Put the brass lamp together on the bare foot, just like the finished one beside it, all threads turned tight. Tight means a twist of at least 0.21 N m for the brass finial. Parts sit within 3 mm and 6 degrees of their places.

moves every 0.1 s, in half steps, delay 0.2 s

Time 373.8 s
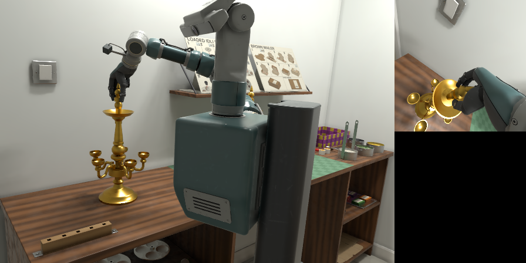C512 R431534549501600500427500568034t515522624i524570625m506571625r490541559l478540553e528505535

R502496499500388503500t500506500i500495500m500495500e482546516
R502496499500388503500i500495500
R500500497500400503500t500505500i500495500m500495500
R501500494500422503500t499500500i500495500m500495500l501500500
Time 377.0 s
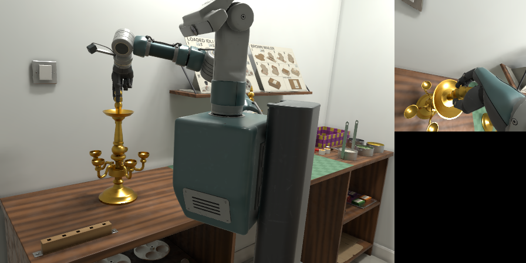C512 R431534549500600501466499594028t514524625i524566626m505568626r490542556l478542551e519499531

R500498497500386503500m501503500r500499506l500499504e538552529
R500498497500388503500t501500500r500500504l501498504
R503496498500390503500t501507500i499494500m500495500r500500505l501499505
R502498496501390502500m500494500
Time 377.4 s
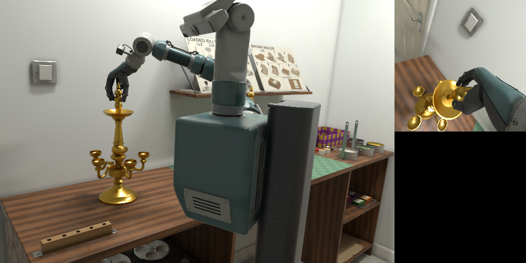C512 R431534549500600500408500539036t514521625i524572626m506573626r490540562l478540555e531509538

R500498497501398502500t500506500i500494500m500494500
R500500497500416503500t500500499i500494500m500494500l500500501
R500500497498440501500i500494500m500494500
R502500496500468500500t499503499i500498499m500499499
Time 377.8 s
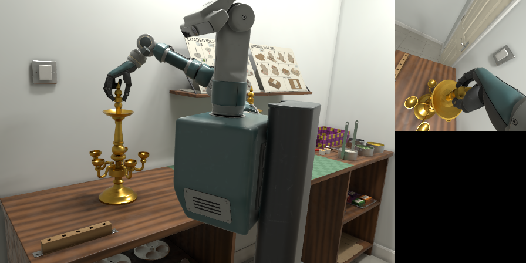C512 R431533549500600500406500465026t516526625i524566626m506567626r490540566l479539559e526517540

Rt499511498i499497498m500497498r500500499l500500499
Rt500519496i499495498m500496498r500500497l500500497
R502498496t500521495i499492498m500493497l501500497
R499498496500506500500t500513497i499493499m500494498r500500497l501501497
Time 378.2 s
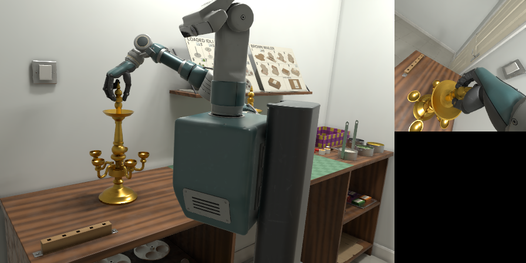C512 R431534549499600499415499447024t516526624i524564625m506565625r490540565l479539559e520518539

R499498496500526500500i499493498r500500497l501501497
R499498496500554500500t500514497r500500497e543492507
R500498497500582497500t501515496m499493497r500500497l500500498
R500498497499600498500r500501497l500500498
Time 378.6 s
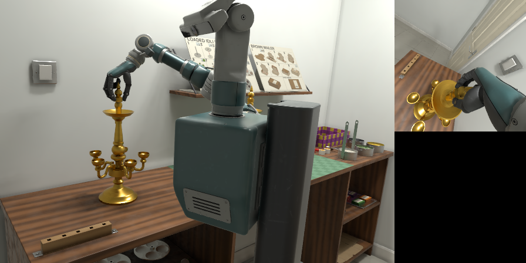C512 R431534549500600499409499458023t516526625i524563626m507565625r490540561l479540555e522518539

R499500496500608500500t502515496i499493498l500500498e536472494
R499500496500608500500t502518495i499492498m500492497r500501498l500501498
R499500496500610500500t502519495m500491497
R499500496497614500500r499501498e467452475
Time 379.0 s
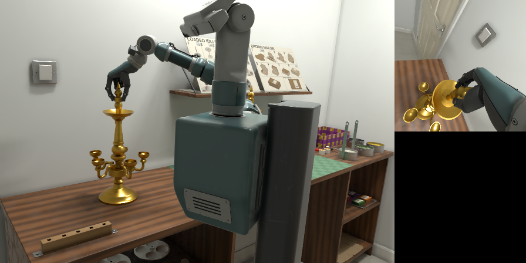C512 R431534549500600500404500528023t515527625i524563625m506565625r490541558l479540552e531513539

R499502496499616498500t503518495l500501499
R500502497499616498500
R500502497499616498500e414460455
R500502497499612498500
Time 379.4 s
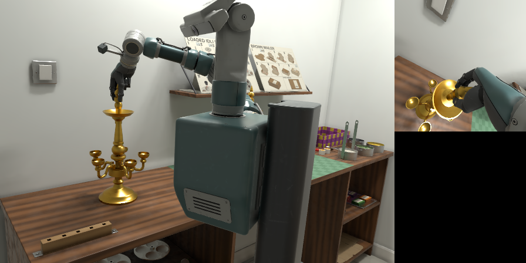C512 R431533549499600500455500589022t515527624i524563625m506565625r490542556l478542551e526504534

R499502496500592497500
R501504494498564497500t503514496i498494498m500493497r500501500e440490466
R501502494499514498500t501505499i499498499m500498499
R501502494499466498500t500499500i500501500m500501500r500499500
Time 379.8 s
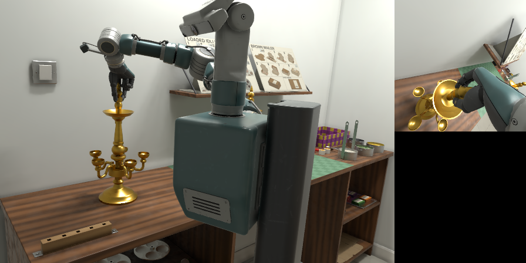C512 R431533549499600502525499597022t515527624i524563625m506565625r490542556l478542551e509498526

R502502496497424500500t500498500i501501500m500501500r500499500e562510533
R501500494497398500500t500498500i501501500m500502500
R502498493500388500500t500498500i500502500m500502500
R502496493501386502500t500495500i500507500m500505500r500500501l500499501e580544544
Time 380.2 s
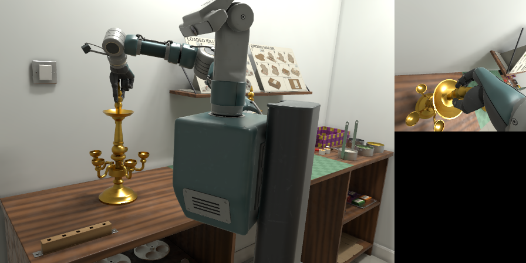C512 R430534549500600500494500600026t515525625i524565626m506567625r490542556l478542551e513497527

R501498494501386502500t500496500r500498503
R501496494500386503500t500498500i499505500r500499506l501498505
R500498497500386503500i499502500r500499504l501499504e525550526
R502498499500388503500t500504500i499497500m500497500r500500507l501499507
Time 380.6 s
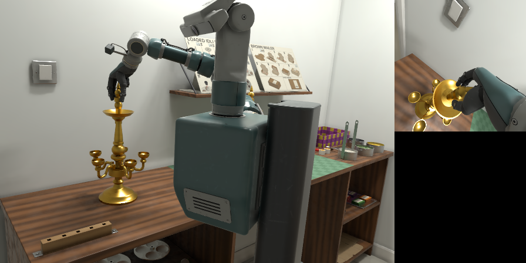C512 R431534548500600500423500563036t515521625i525571626m506572625r490540558l478541552e529505536

R502498499500388503500t500506500i500494500m500495500e468556517
R502498499500390500500t500506500m500495500
R500502497500406500500t500505500i500494500m500495500
R501498494500430503500t500499500i500494500m500495500
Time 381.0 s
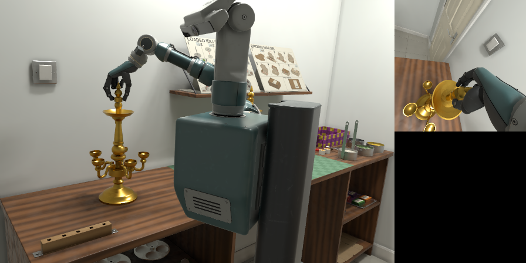C512 R431534549500600500401500487029t515525625i524568626m506569625r490540566l479539559e530515540

R501498494500460503500i500494500m500495500
Rt499505499i500498499m500499499
Rt500514497i499497498m500498498r500500498l500500498
Rt500520495i499494498m500495498r500500497
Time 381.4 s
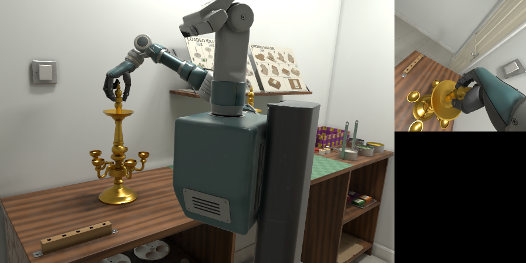C512 R430534548499600499415499447025t516523625i524563626m506564626r490540566l479539560e519519539

R502498496500502500500t500520494i499491497m500492497r500500497l501500497
R501498494502520499500t500518495r500500497
R501498494502544499500r500500497l501500497
R501498494499574498500i498492498r500500497e553490506
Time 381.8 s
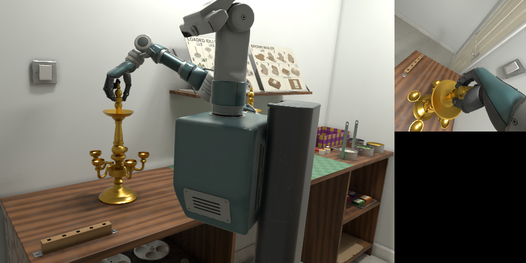C512 R431534549500600499414499448022t516527624i524564625m506565625r490540563l479539557e519519539

R499498496499596498500t502518495r500500497l500500498
R499498496500606500500t503519495r500501497l500500498
R499500496500608500500
R499500496500612500500r500501498l500501498e499460486
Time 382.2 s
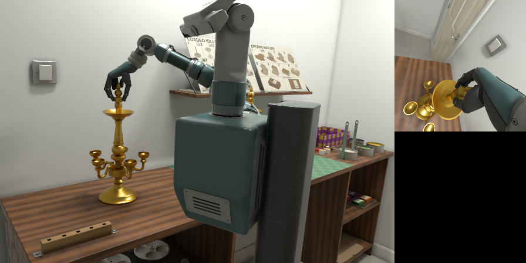C512 R431534549500600500400500503023t514527624i524563625m507565625r490540560l479539554e529517540

R499500496499614498500
R499500496499614498500
R499502496499616498500t505518495m499491497r500501499l500501499e432454465
R500502497499616498500
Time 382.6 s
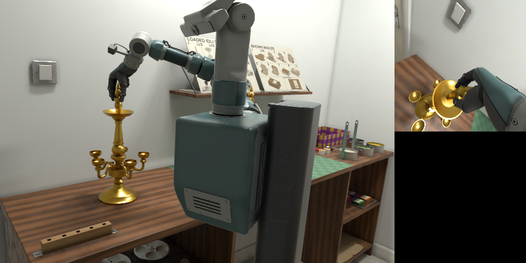C512 R431534549499600500433500574022t514527624i524563625m507565625r490541557l479540552e529509538

R500502497499614496500e409464449
R499502496499598496500i498491497r499501499l500501500e417466446
R501502494500576497500t503517495i498492497m500493497e435472452
R501502494499530498500t502507498i499496499m500496499
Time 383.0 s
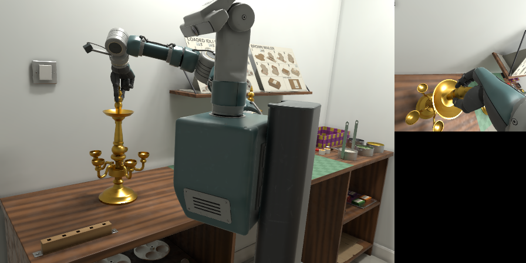C512 R431533549499600500508500600022t515527625i524564625m506565625r490542556l478541551e514501529

R501502494499480498500t500499500i501500500m501500500r501499501l500499500
R501502494499436498500i500501500m500501500e552504528
R501500494500404500500t500498500i500501500m500502500
R501498494500390500500t500498500i500502500m500502500e588530548
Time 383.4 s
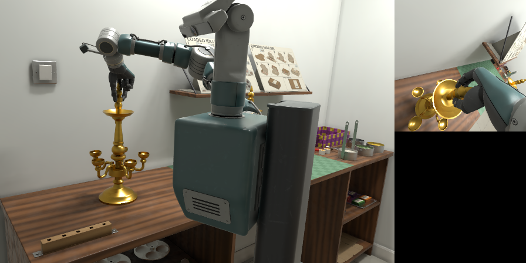C512 R431533549499600501517499599025t515526625i524565625m506566625r490542557l478541551e508497525

R502496496500386503500t500496500i500504500m500503500
R501498494500386503500t500496500i500507500m500505500r500499502l500500503e569550540
R502498496501386502500i500505500m500504500r499499506l501499503
R502496496501388502500t500499500l501499506
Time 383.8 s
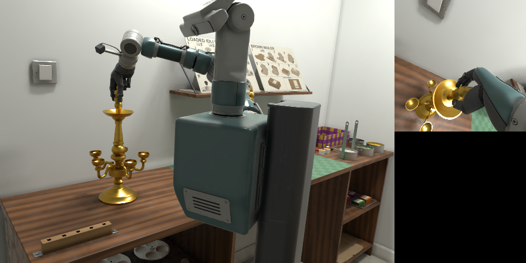C512 R430534549500600500442500581031t515523625i524568625m506569625r491541557l478541551e525502533

R500498497501390502500t500502500i500499500m500499500r499500507
R500498497500390500500t500506500i500495500m500495500r500500504l500499504e478552517
R502498499500388500500i500495500
R502500499498400501500t500505500i500494500m500495500
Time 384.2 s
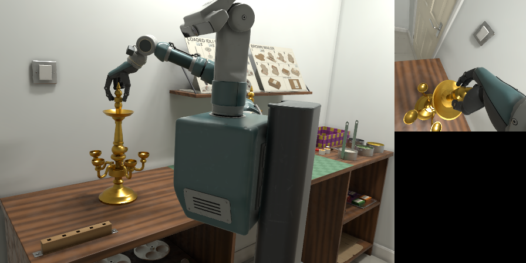C512 R431534548500600500401500514035t515522625i524571625m506572625r490540565l479540558e532513539

R500500497500422503500t500499500i500494500m500495500
R501500494501450502500i500494500m500495500
R501500494500478500500i500499500m500495500
Rm500497500
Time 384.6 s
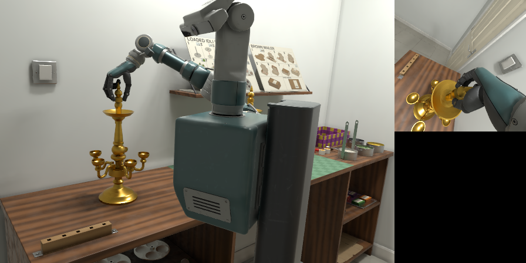C512 R430534549499600499413499451026t516524625i524564626m506565626r490540566l478539559e522519540

Rt500509498i499496499m500498499
Rt500513497i499493498m500496497r500500497l501501498
R502498496502514499500t500510498i499494499m500496498
R502498496502536499500t500510498i499494498m500495498r500500497l501501497
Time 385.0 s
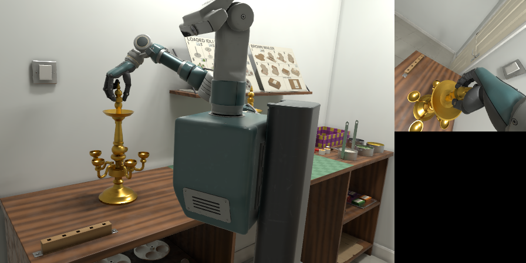C512 R430534548500600499415499447024t516525624i524563626m506563626r490540566l478539559e519519539

R502498496500566500500t501512497i499494498r500500497
R502498496500590500500t502513497i499493498m500494497r500500497l500500498e558486506
R502498496500604500500t503516496i498492498m500492497r500500497l500500498
R502500496499608498500t503517496i498491497r500500497l500500498
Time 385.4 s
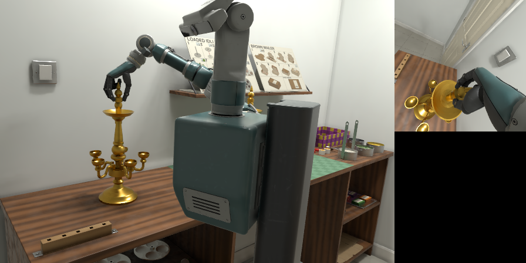C512 R430534549500600499402500478023t514525624i524562625m506564625r490540562l479540556e525519540

R501500494499610498500i498490497m500490496l500501498e505464486
R501500494499612498500r500501498l500501498
R501500494499614498500r500501498l500501498
R501502494500616497500e436452467
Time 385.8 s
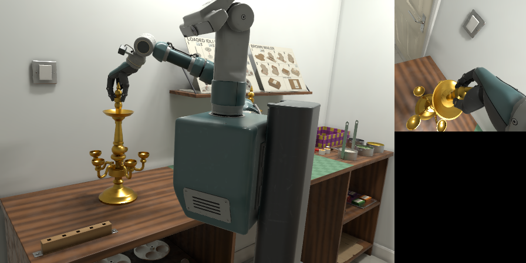C512 R431534549499600499415500553022t514526624i524563626m506564625r490540558l479541553e531513539

R501502494500616497500
R501502494500616497500t504516496r499502499e407462453
R501504494499606496500e412464447
R499502493499584496500e428470450
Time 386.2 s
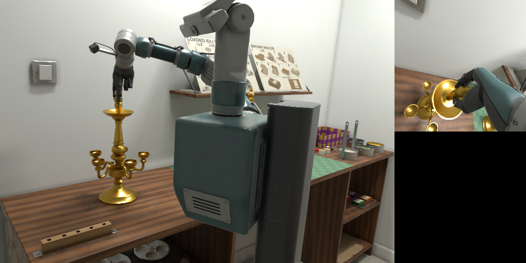C512 R431534549498600500482500598022t514526624i524563626m507564625r490541557l478541551e520503533

R499502493499544498500t502509498i499494498m500495498
R499502493499494498500t500501500i500499500m500499500r500499500e502494496
R499502493499448498500t500499500i500501500m500501500e542500518
R499502493500412500500t500498500i500501500m500501500
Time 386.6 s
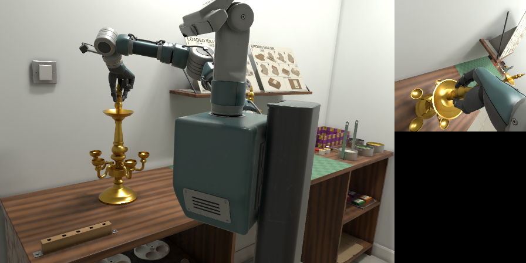C512 R431534549499600501529500596023t514526624i524563626m507564625r490542556l478541551e507497524

R499500493500392500500t500498500i500502500m500502500
R501498494500384500500t500497500i500502500m500501500e584538546
R501496494501384502500t500495500i499508499m500506499r500500502l501499502
R501496494501386502500t500498500i499507499r500499506l500499503
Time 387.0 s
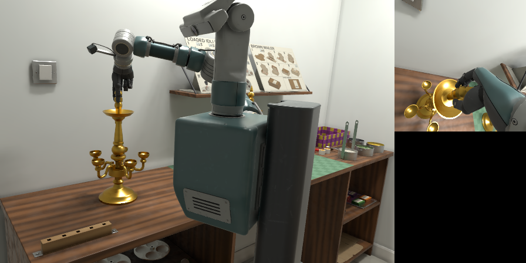C512 R431534549500600500466500594028t515524624i525566626m506568626r490541556l478541551e519500531

R502498496501388502500i499504500r500499505e538552529
R502498499500390503500m500501500l500499505
R502498499500390503500t501506500i500496500m500496501r500500505l501499506
R502498499500392500500i500494500
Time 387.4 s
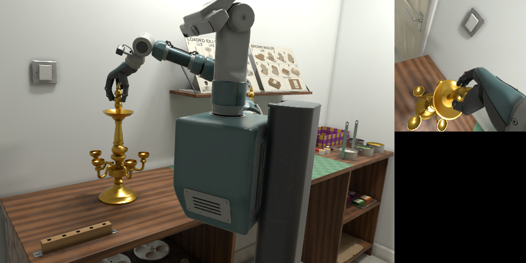C512 R430534548500600500408500538037t514521624i524573625m506573625r490540561l478540554e531509538

R500500497501398502500t500505500m500495500
R501500494500414503500t500499500i500495500m500494500
R502500496500438500500i500494500m500494500
R502500496500468500500i500494500m500495500
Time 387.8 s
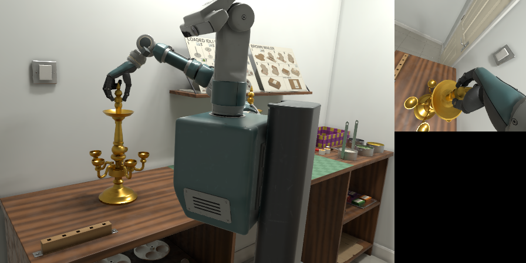C512 R431534549500600500406499465028t516525625i524567626m506568625r490540566l479539560e526517540

Rt499503499i500499499m500499499
Rt500511498i500498499m500498499r500500499l500500499
Rt501517496i499495498m500495498r500500497l500500497
Rt501518496i499492498m499492497l501500497
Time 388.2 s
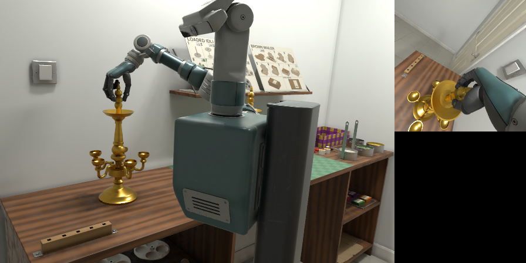C512 R431534548499600499416499446025t515524624i524563625m506564625r490540566l479539560e520518539

Rt501517495i498491497m499491496r500500497
R499498496502516499500t503527491i498486495m499486494r500500497l501501498
R499498496502540499500t504532488i497484494m500484493l500500498e534492504
R502498496500568500500t504533487i497484494m500484493r500500497l500500498
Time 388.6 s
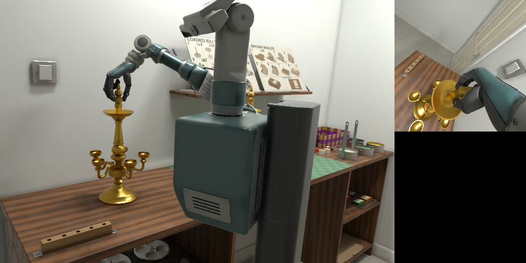C512 R431534549500600499415499447023t515526624i524563625m506564625r490540562l479539557e520518539

R502498496500592500500l500500498
R501498494499606498500t503530489i498485495m499485494r500501497l500501498e546476497
R501498494499610498500t504533487i498483494m499484493l500501498
R501500494500610500500
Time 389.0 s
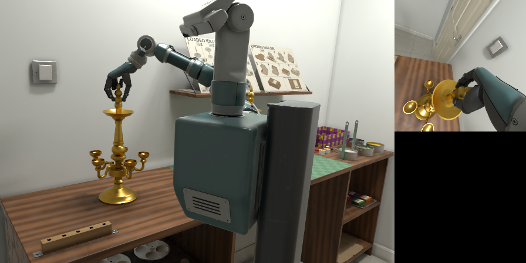C512 R431534549500600500400500499022t515527624i523563625m507564625r490540559l479540554e529516540

R501500494500612500500m499483492r500501498l500501498e478456479
R499500493499614498500
R499502493500616497500e435448462
R499502496500616497500r500502499
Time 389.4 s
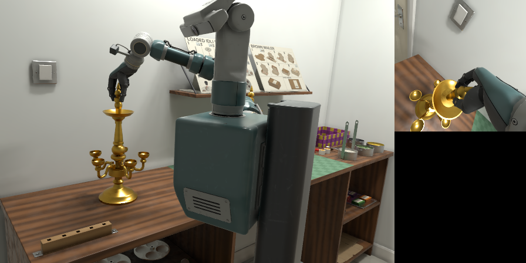C512 R431534549499600499430500571022t515527624i524563625m507564625r490542557l478541552e530508537

R499502496500616497500
R499502496499602498500e411480455
R499502493499580498500
R501502494499552498500e451490470
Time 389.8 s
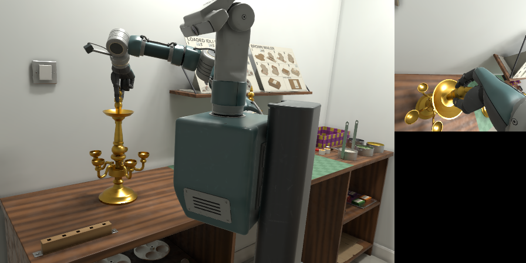C512 R431534549499600501505499600022t515527624i524563625m507564625r490543556l478542551e515499529

R499502493499524498500
R499502493
R499502493499500498500
Rt506533487
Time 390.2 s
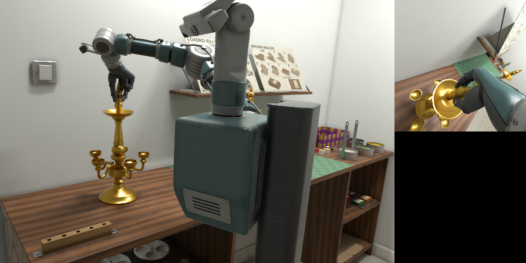C512 R431534549499600501535499594022t514527624i524563625m507564625r490543556l478542551e505496523

Rt503517495i498491497m499491497
Rt499500500i500499500m500499500
R498502494499498498500t499499500i500501500m500501500
Rt500499500i500501500m500501500
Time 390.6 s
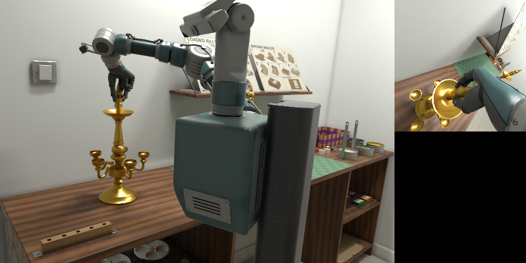C512 R431534549499600501535499593022t515526624i524563625m507564625r490543556l478542551e505496523

R499502493499486498500t500498500i500502500m500502500
R501500494500466500500t500497500i500502500m500502500
R502498496501438502500t500495500i500507500m500505500r500498504l500499503
R502498496498410501500t500497500m500505499e578514541
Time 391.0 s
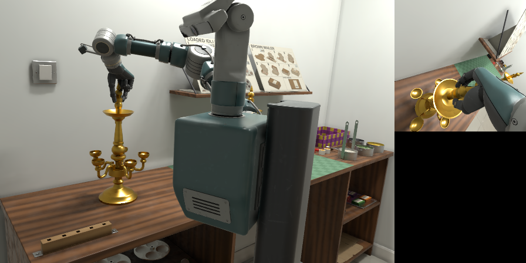C512 R430534549500600501529499596028t515524624i524566626m507568626r490543556l478542551e506496523

R502496496500392500500m500504499r500498507l501498506
R502496496501386502500m500501500r500500504
R502498496501386502500i499500500r500500504l500500503e573550542
R500498497500386503500t501501500l500500502
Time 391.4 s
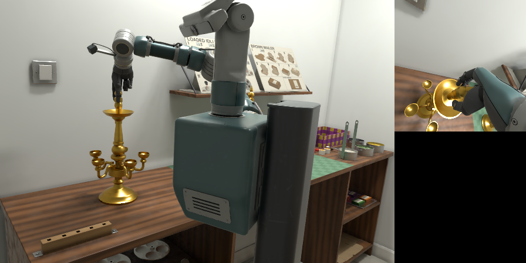C512 R431534548500600500463500593037t514521624i524573626m507573625r490541562l478540556e520499530

R500496497500388503500r500500502
R502498499501390502500e514546522
R500498497501390502500t500505500i500494500m500495500r500499502l501500501e486552518
R500498497500388503500
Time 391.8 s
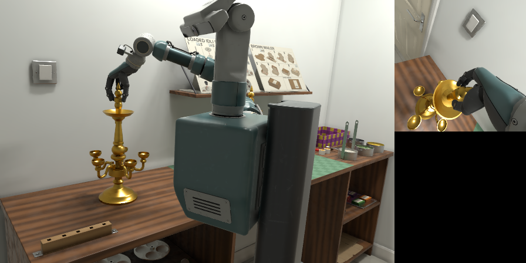C512 R431534548500600500407500537037t515521624i523573626m507573625r490541565l478539559e532510538

R502502499500396503500t500504500i500494500m500495500
R500500497501416502500t500499500i500494500m500495500
R502498496501444502500i500494500m500495500
R501498494500474500500i500499500m500495500
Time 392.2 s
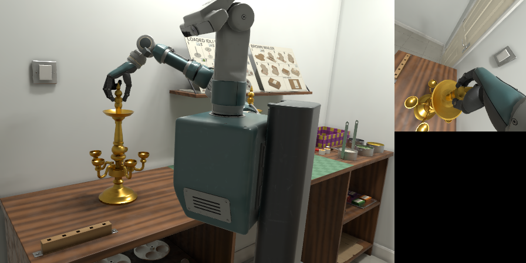C512 R431534549499600499407499462027t516525624i523566626m507567625r490540566l479539559e525518540

Rm500495500
Rt500506499i500496499m499498499
Rt501518496i499489497m499493496r500500498l500500498
R503500498502508499500t502528491i498484495m499487493r500500497
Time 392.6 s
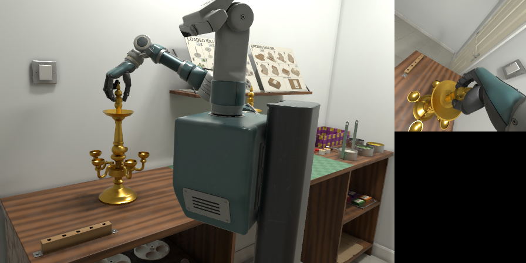C512 R430534548499600499415499447026t516523624i523564626m507563626r490540566l479539559e519519539

R503498498502526499500t502524493i498487496m500488495l500500497
R503498498500550500500t502524492i498486495r500500497
R502498496500574500500t503526492m499487495r500500497l501500498
R502498496499590498500t504529490i497484494m499485493l501501498e550484502
